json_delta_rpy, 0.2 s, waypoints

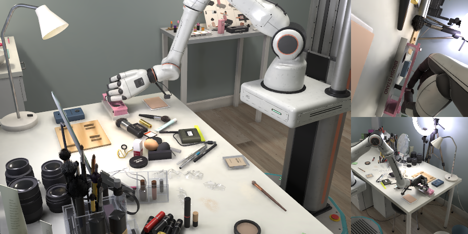R 609 -464 798, 53 -76 -38, 82 57 1, 1, tips 25 49 155, 26 81 158, 9 63 96, -14 59 85, -30 57 77. Base. Camera 1092 983 1423, -44 -78 -44, -87 49 0

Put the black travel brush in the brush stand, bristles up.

{"arm": {"position": {"x": 0.0, "y": 0.3, "z": 0.1}, "grip": 0.03, "thumb": {"thumb_x": 0.0, "thumb_y": -2.0, "thumb_z": 0.0}, "index": {"index_x": 0.0, "index_y": 2.0, "index_z": 0.0}, "middle": {"middle_x": -0.1, "middle_y": -0.3, "middle_z": -0.3}, "ring": {"ring_x": -0.1, "ring_y": -0.1, "ring_z": -0.5}, "little": {"little_x": 0.7, "little_y": 0.2, "little_z": -0.3}}, "base": {"forward": -0.1, "left": 0.1, "turn_left": 0.0}}
